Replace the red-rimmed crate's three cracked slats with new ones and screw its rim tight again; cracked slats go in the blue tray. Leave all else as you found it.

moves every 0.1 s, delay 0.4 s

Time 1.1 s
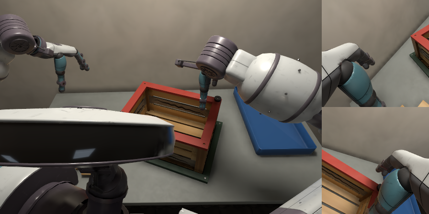C544 R536624398500600500534499594119t521486652i530630654m506630655e621600312 L408615414500600500466500406119t521514652i530370654m506370654e306613345

hold
B495500500
B483501500
B467503500
B453504500
B446504500
B445504500
B452504500
B465503499
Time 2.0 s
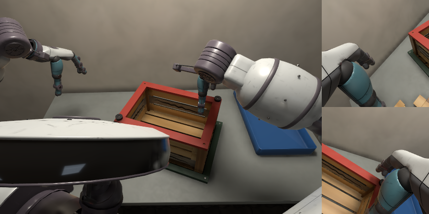C544 R533625391500600500534500594119t521486652i530630654m506630655e618600306 L405616407500600499466499406119t521513652i530370654m506370654e303612339

B482501500
hold
hold
hold
hold
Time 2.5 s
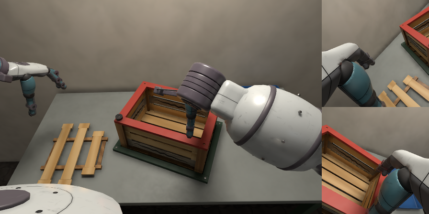C544 R522623367500600501534499594119t521486652i530630654m506630655e608600283 L394614383501600501466501406119t521514652i530370654m506370654e293613316

hold
hold
hold
hold
hold
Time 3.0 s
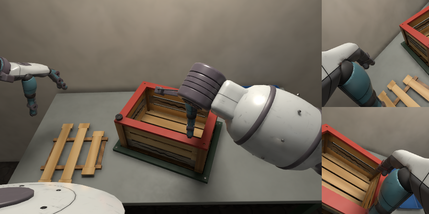C544 R523624368500600500534500594119t521486652i530630654m506630655e608600282 L394615385500600500466500406119t521514652i530370654m506370654e292612315

hold
hold
Li498500500m500510500
Li496500500m500537493
Li493500499m501565468
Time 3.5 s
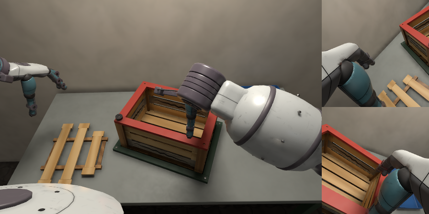C544 R522624368500600500534500594119t521486652i530630654m506630655e608600282 L394615384500600500466500406119t521514652i530370654m506370654e292612315

Li494500499m502561450
Lm503536448
Lm502512469
Li499500500
Lm500501496
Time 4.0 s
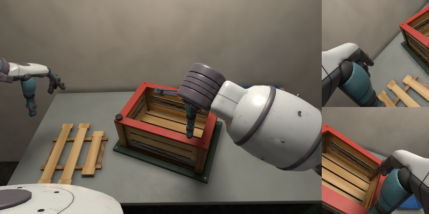C544 R522624368500600500534499594119t521486652i530630654m506630655e608600282 L394615384500600500466500406096t521514652i524371653m505424636e292613315

hold
Lm500500499
Ri499500500m500494500
Ri496500500m500465495
Ri493500499m501435470
Ri493500499m502437449
Rm503462447
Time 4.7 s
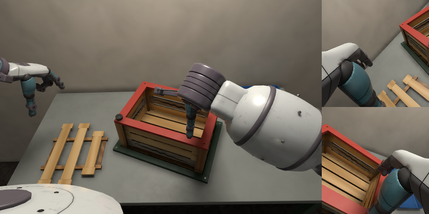C544 R522624368500600500534499594119t521486652i530630654m506630655e608600282 L394615384500600500466500406085t521514652i521371653m508446593e292613315

Rm502487467
hold
Rm500499496
hold
Rt500501500i500495501 Lt500499500i500505501
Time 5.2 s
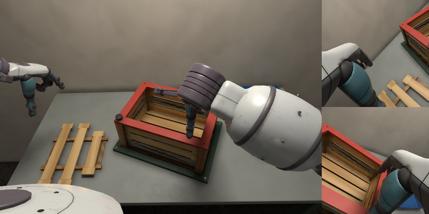C544 R522624368500600500534499594087t521486652i522629653m508558607e608600282 L394615384500600500466500406085t521514652i521371653m508446593e292613315

R502501502t500504501i500489502 L503501500500503500500t500496501i500511502
R504501506500501500500t500507502i500487502 L508502500500507500500t500493501i500513501
R509503512500503500500t500509501i500487501 L516504500500515500500t500491501i500512501e496470487
R514504517500505500500t500511500i500489500 L524506500500523500500t500490500i500511500e497457485
R517505522500506500500t500511500i500489500 L530509500500528499500t500489500i500511500
R518505524500506500500t500510499i500489494 L533509501500530499500t500489500i500511495
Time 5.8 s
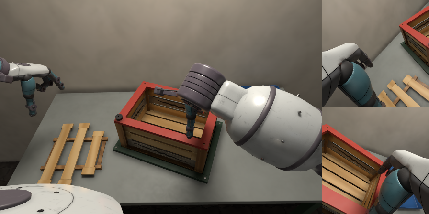C544 R523624368500600501534499594081t522488652i522624654m508554593e608600282 L395615384500600500465500406081t522512652i522376654m508446593e292612315

R518506525500506500500t500510500i501489489 L533509502500530499500t500489500i501511489
R517506523501506500500t500509499i502490484e498500503 L533509501500530499500t500490498i502510484
R515505520501505500500t500510494i502492486e498500503 L532509501499530498500t501490492i503509485
R513503516501505499500t501511486i501497492 L530509500499528498500t502489484i502503492
R511503513500504499500t502511482i501497497 L526508501500525498500t502490483i501503497
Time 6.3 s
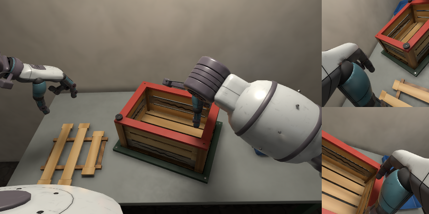C544 R530626377500600500542500591055t522503653i522604654m508554593e607602283 L407618384499600500431499428056t522497653i522396653m508446593e292588309

R511502514500504500500t502509486i501497499 L523506501500521498500t501491488i500503500
R512503517500504500500t501504493 L521506500500520499500t500496494
R516505522501505500500t500503498 L524507500500522499500t500497498
R520507527501507500500i500499500e495500508 L530509500499528499500
R522508529500508500500t500502499 L535511501499532500500t500498500
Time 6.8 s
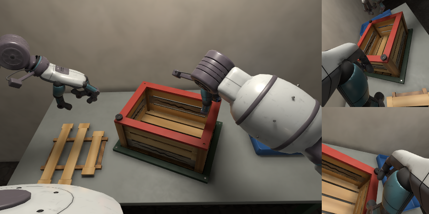C544 R538628386500600500550500586032t523521641i524592636m508554593e606603286 L422623383499600500404499471032t524479639i525408636m508446593e302571318

R521506526500507500500t500499500 L538512501499535500500t500499500
R517505522501505500500t500501500 L539511501500536499500t500499500
R512503515501504499500t500501500 L537510500500534499500
R508502510501503499500 L533509499500531499500
L524507499499523500500e534504530
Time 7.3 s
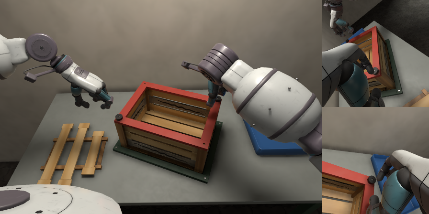C544 R547631398500600499559501581024t524526634i525589635m508554593e603604290 L436627383499600500401499516025t524473633i525411636m508446593e316564334

L515505500499514500500e519510520
L506502500500506500500e507509510
hold
hold
hold
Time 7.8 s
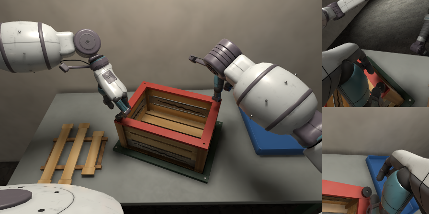C544 R553632405500600500564500576023t524528633i525589635m508554593e602605293 L454632382500600500426500567024t524472633i525411636m508446593e340562354

R500505502t500502500i500498500 L498504501t500498500i500502500
R498510503 L497509503i500502499
R496515503t501507498i501493498m500500497 L495514503t500493498i501507497m500500497
R496517503t500501500i500499500m500500499e499505502 L495516503t500499500i500501500m500499500
R498516502t500504499i500495499m500500498e501504499 L497514502t501496499i501504499m500500498
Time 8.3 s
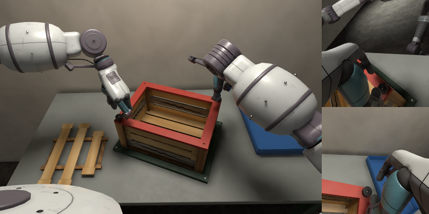C544 R553632405500600500564500577023t524528633i525589635m508554593e602605293 L456632382500600500429500571024t524472633i525411636m508446593e342564357

R499512500t500498501i500502501m500500502 L499511500t500502501i500498501m500500502
Ri500502501
hold
R500500500 L500500500
hold
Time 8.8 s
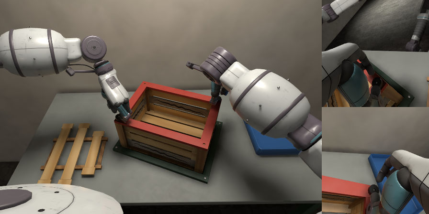C544 R551639407500600500564500577017t524532633i526584635m508554591e601607294 L454639384500600500429500571018t524468633i526416634m508445592e340567358

Rt500502500i500498500 Lt500498500i500501500
R501501500t500505500i501495500 L500501500t500495500i500504501
L500501500
R500502500i501495500 L500502500i500505500
Rt500498500i500495500 Lt500498500i501505500
R500502501i500495500 L500502500t500503500i501505500
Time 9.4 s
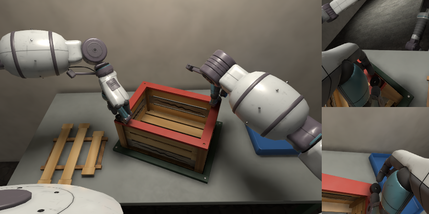C544 R551641407500600500564500577018t524531633i526585635m508554593e602608293 L454640384500600500429500571018t524469633i526415635m508446593e340567358

R501503501i500495500 L501502500i501505500
Rt500503499i500498499m500500499 L500503500t500499499i500502498m500500499
R500502500499498500500t500510497i501494496m500500496 L500503501500498499500t500496499i500503498m500500497
R499501500499488500500t501515495i502489494 L499502501500489499500t500494499i500503499m500500496
R500501501500476501500t501515495i502488494m500500496 L499501501500478500500i500504499m500500496
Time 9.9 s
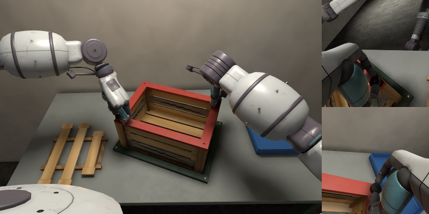C544 R551641407500600500564500577013t524532633i526577636m508554593e602608293 L454641383500600500429500571012t524466633i526422636m508446593e340568358

R501500501500464501500t502515494i503486494m500500496e515497476 L499501501500466500500i501505499m500500496
R500500502500456501500m500500496e516477471 L499501501500459500500t501496499i501506498
R500500502501454501500m500500496e513473474 L498501501500457499500t501494498i501507498m500500497
R500500502501457502500m500500496e508488484 L498501501500460499500
R500501501500460502500 L499501500500463499500e499460469
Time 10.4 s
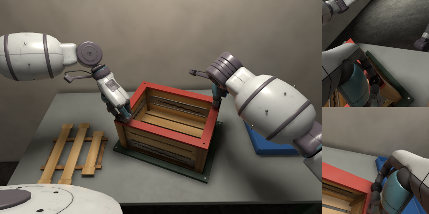C544 R551642407500600499545501589010t524535633i526576634m508555589e604610290 L454641384500600500416500554010t523465633i526423635m508445589e337567355

R500500501500463502500m500500496 L499502500501466500500t502493498i502509497m500500499
R500500501500467502500 L499501500501469500500
R500501501500470501500m501501497e495510511 L499501500501471500500t502492497m500500498e535439471
R500501501500471500500 L498502499500472500500t502491497i501510496e545438470
R500500501500473500500 L498502499500475500500e554440471
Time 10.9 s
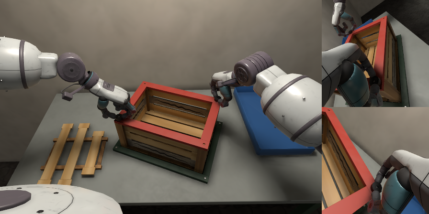C544 R551642407501600499470501595009t524536633i528577635m508555583e608603281 L453641384500600499401500486010t523464633i526423635m508445585e329555341

R500500501500478501500 L499502498500480501500t501490496i501511495m500500498e547454476
R500500501500481500500 L498502498500483501500e530473486
R500500500500482500500 L498502499500483501500t502489496i502512495e514488493
R500500500499482499500 L498502499500483500500e507495498
R500501500499482499500 L499502499500483500500t502488495i502513494m500499499e499502503
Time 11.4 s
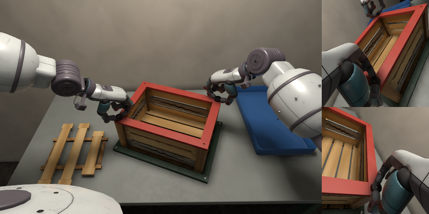C544 R551642408500600500426500567009t525536633i528577635m509556579e606609287 L453641384501600500419500441010t524464633i526423635m508445583e346525326

R500500501499480500500 L499502499500481500500e492509509
R500500501499470500500 L499502499500472501500t502487495i503514494m500499498e488519518
R500500501500460499500 L499503499500463501500e491524528
R500501501500453499500 L499503499501456501500t502486494i503515493m500500498e502525536
R500500500500449499500 L499503498501452501500e514525543
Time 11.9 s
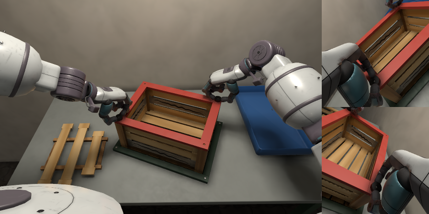C544 R550642408500600500408499540009t525536632i528577635m509556579e601611294 L453641384501600499440500420010t524464633i526423635m508445581e354519322

R500500500499451499500 L500502499500454501500e520524543
R500500500499461499500e465486530 L500502499500464500500e520520535
R500501500499471498500e474471519 L500502499500473501500e517517528
R501500500499475498500e478456512 L500502499500477501500e515517525
R501500500499476498500e476449510 L500502499500477501500e514519524
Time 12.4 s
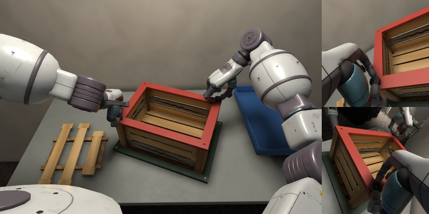C544 R549642408498600501407499464009t525537632i528577635m509556579e587611312 L452641383501600500508500400010t524464633i527423635m509444579e353530337

R501501500500475498500e473449509 L500502499500476500500e514521524
R502500500500473498500e469451509 L500502500499475500500e514523524
R502500500500478499500e473463507 L500502500499480501500e511520520
R502500501500489499500 L500502500500489501500
hold
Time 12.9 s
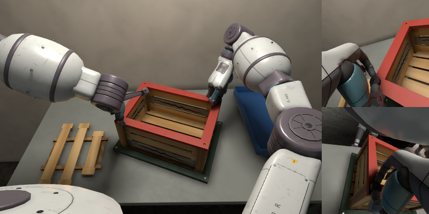C544 R549642407498600500437499422009t525537632i528577635m509556579e573595322 L452641383501600501553500415010t524464633i527423635m509444579e361539351

hold
hold
Rt501506498i500492497 Lt501493498i501508497
R502499501500502499500t501500500i500499500 L500501500499502500500t500499500i500501500
R502499501500512499500t500499500i501500500e505498496 L500501501499511500500t500501500i500499500
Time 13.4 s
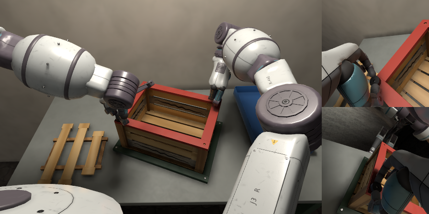C544 R549642407499600500458499409009t524537632i528577635m509556579e564581325 L452641383500600501571500430010t524464633i527423635m509444579e366546358

R502499501500524499500i501500500 L500500501500522500500
R502499501500538499500t500499499i500500499e525498482 L499500501500536499500t500501500i500499500
R502500501500549500500t500498499 L500500501500546499500t500502500i500499500
R502500501500555500500t500494500i499504499m500500501e550504463 L499500501501551499500t500506501i500495500m500500501e438532483
R502499501500556500500t500493501i498507499m500499506 L500499501501552499500t500507500i499492499m500501506
R503499501500553501500t500496501i498508499m499500507 L500499501500550498500t499504500i498493499m500502509e443533476
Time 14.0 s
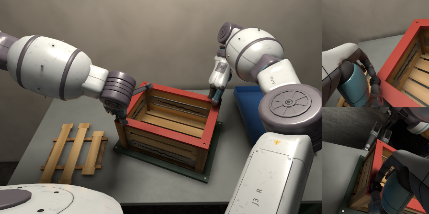C544 R549641407500600500444500417012t524535633i528580636m509556579e566580324 L452640383500600500559500420012t525465633i527421635m509444579e362547357

R501497500501549501500t500500501i498503500m499500507 L500499501500546498500t500499500i499497500m500502509
R501498499501546501500m499500507 L500498501501543498500i499500500m500500507
R501499499501543501500i500498500m500499506e525483459 L501499501500540498500t500498500m500499505
R502500500501541501500m500499505e516475463 L501499502500538498500
R501500500501539500500 L501499502500536498500m500500502e484523495
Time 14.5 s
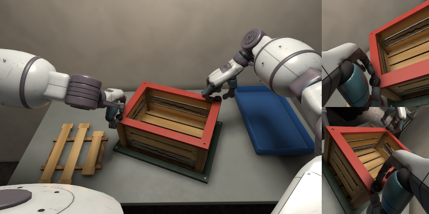C544 R550642408501600499401501485020t524529633i526585635m509555583e586579306 L452641384499600500486499401021t525472633i526415635m509445582e334561349

R500499499501538500500m500500501 L501499502500535498500m500500501
R500499498501538500500e488454478 L501499502499535499500
R501499499501536500500 L501499502500534499500
R500499499501531500500e482462489 L501499501500529499500
R500500498501526499500e494483491 L501500501499524499500
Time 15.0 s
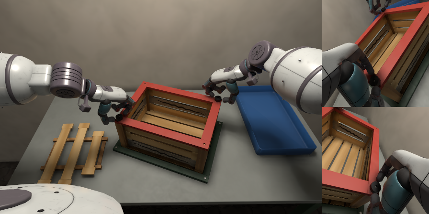C544 R551641408500600498423501564019t524530633i525586635m508554593e595567287 L453641384499600500419500441020t524470633i525414635m508446592e320573344

R500501498501523499500e502496493 L502500500499522500500
R501500499501523500500e502500496 L503500500499521500500
R500500500500524500500e500499499 L502499500500522500500
R499500499500527499500e496497502 L500501500500525500500
R499499499500529499500e493495506 L500500500500528500500
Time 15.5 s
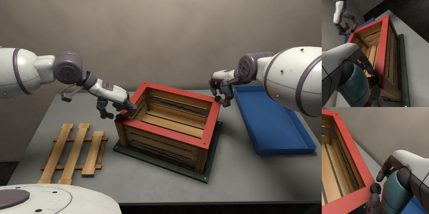C544 R551641407500600499472501596019t524530633i525586635m508554593e589550280 L453640384500600501400500492020t524469633i525414635m508446593e321579347

R500500499500530499500e493498509 L501501500499529500500
R500500500500535499500e495506515 L502500500499533500500
R500501499499544499500e496518525 L502501499500541501500
R499500499499551499500e495528534 L501501500500547501500
R498501499499555499500e493540543 L501501500500551501500
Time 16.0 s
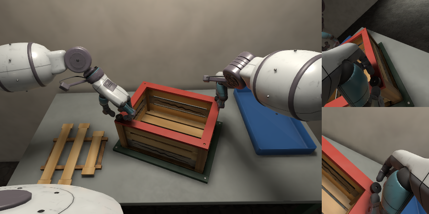C544 R552641407499600499518501598019t524530633i525586635m508554593e588549280 L453640384500600501407500536020t524469633i525414635m508446593e327582354

R498502499499557498500e485540548 L501501499500553501500
R498502499498557498500 L501500498500554501500
R497501498498557499500e458505545 L500500498501554502500
R496499498498557499500e455500540 L499500498501554502500e541491516
R496499499498553499500e461505535 L499499498501550502500
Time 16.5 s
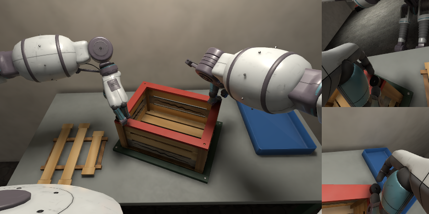C544 R551640407498600501583501556019t524530633i525586635m508554593e587560293 L454640383502600500456500590020t524470633i525414635m508446593e344583366

R497500500498543499500e471510527 L500499499501541502500e526485505
R498501500498529500500e479505518 L500500500501528501500e517481500
R499500499498514500500 L499499500501513501500
L499499499501504501500
hold
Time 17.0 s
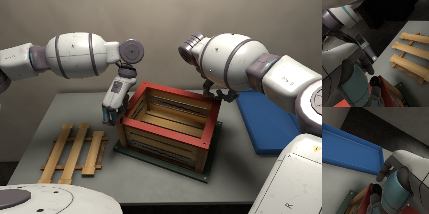C544 R551641406499600502591501459020t524530633i525586635m508554593e571566314 L454640382502600499548500588020t524470633i525414635m508446593e365581375

hold
hold
R500501500t500501500i500499500 L500501500t500499500i500501500
R499501500t500505500i500496501 Lt500496500i501504500
R499502500 L499501500t500495500i501505500
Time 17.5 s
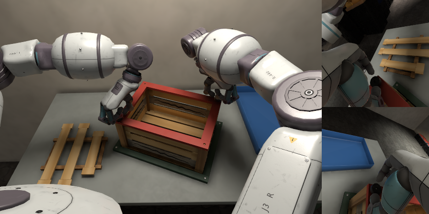C544 R550641406500600500577500436020t524530633i525586635m508554593e566568319 L454640382501600500569500572020t524470633i525414635m508446593e370576375

Ri501495500 L500502501
R500502500i501494500 L500502501i500505501
Rt501497500i501494500 L500502500t500504500
R500502500i500498500 Lt500504500i500505500
R500502501500499500500t500501499i500499499m500500499 L500502500500498501500t500500499i500501499
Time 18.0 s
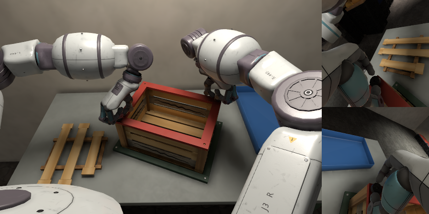C544 R550641406500600500577500437015t524533634i525583636m508554593e566568319 L453640382500600500569500573015t524467634i526417635m508446593e370576375

R500502501500489500500t500505498i500496497m500500496 L500501501500488501500t500496499i500503498m500500497
R500501501500477500500t500507498i501494497e511491487 L501501501500476500500t501493498i501505497m500501496
R501500500501462501500m500500496 L501500501500461499500
R502500500501451501500t500506499i501493498m500500496e529485469 L501500502500450500500t501494498i501507497m500500496
R502500500501445500500m500500496 L501500502500444500500i501507498m500500496
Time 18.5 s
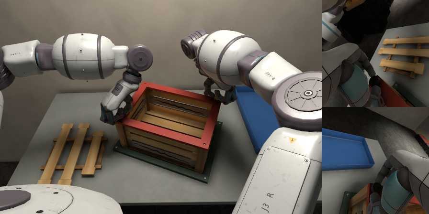C544 R550642406500600500577500437014t524532633i526578636m508554593e566568319 L453641382500600500569500573014t524468633i526422636m508446593e370577375

R501501500500444500500m500500496e548513462 L500500502500443499500m500500496
R501501500501444501500t501506498m500500496e557532459 L500500503500443499500m500500496
R503501501501444502500m500500496 L500500503500443499500m500500496
R502500501501445502500 L499500503500444499500
R501500501501446501500m500501497e536521460 L498500502501445498500m500500497
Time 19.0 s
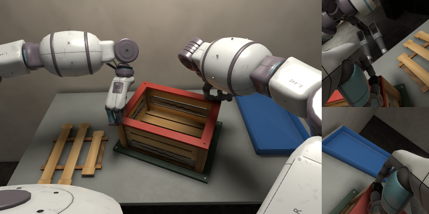C544 R551642406500600500600500502010t524535633i526577635m509554586e576563307 L454641383499600501504499600010t524465633i526422635m509446587e359577371

R501501501501451502500 L498500502501450498500
R502500501501457502500e522519474 L498500501501456498500m500499498
R502501502501460502500 L498500501500460499500
R502501502501463502500e512518488 L498500500500463499500m500498499e481488476
R502501502500466502500 L498500500501465499500
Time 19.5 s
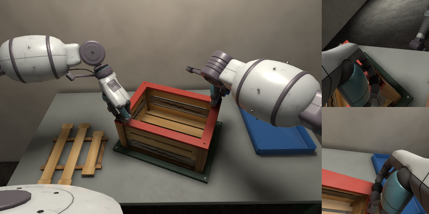C544 R551642407501600499552501585010t525535633i526578635m509554581e599576287 L454641384498600500417498556010t525464633i526422635m509446581e335576357

R501501502500468502500 L498500500501466499500
R501500502500468502500 L498500500501467500500
R502500502500469502500 L499500499501468500500e504472486
R501501502499469502500 L499500499501469500500
R500501502499469501500 L498500499501469500500e511475493
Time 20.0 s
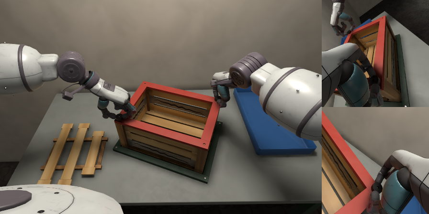C544 R551642407501600500489500599011t526535633i526578635m509555579e606585279 L453641384499600499400499494011t524464633i526422635m509445579e323569345

R500501502499467501500 L498500499501467501500e510489502
R500500501499466501500 L498501499500465501500e509504513
R500501502498465501500 L498501499500464501500e512512521
R500501501498459501500t498506497i501493497m500501499 L498501499501459501500e521513529
R500501501499453500500 L499501499501452501500e535504534
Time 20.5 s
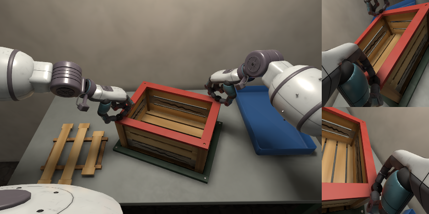C544 R551642408501600501433500574011t526535633i526578635m509555579e606596284 L453641384500600500424500435011t524464633i526422636m509444579e326555338

R500500501499448500500 L499501498501447501500
R499500500498446500500 L499501498500445502500e564469525
R499501499498453500500 L500500498500453502500
R499500500498464499500 L500500499501464502500
R499499500498472499500e472495522 L499501499501472501500
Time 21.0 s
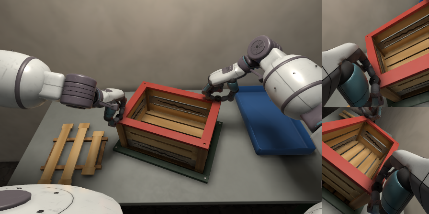C544 R550642408500600502401500512011t525536633i526578635m509556579e596602300 L452641384501600499485500401011t525464633i526422635m509444579e335559349

R499500500498474499500e474483518 L500501499500474501500
R499500499499474499500e476467514 L500501500499475501500
R499500499499474499500 L500501500500475501500
R499500499499477499500e472456509 L500500499500477500500e520499507
R499500500499486499500 L500501500500486500500
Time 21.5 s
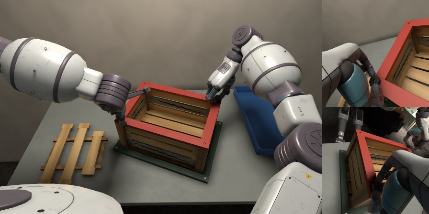C544 R550642408499600502417500445010t524536632i526578635m509556578e579602319 L452641383500600501554500416011t525464633i526422635m509444579e361547357

L499501500500495500500
hold
hold
hold
R500499500t501503499i501494498 L500500500t499496499i501505498
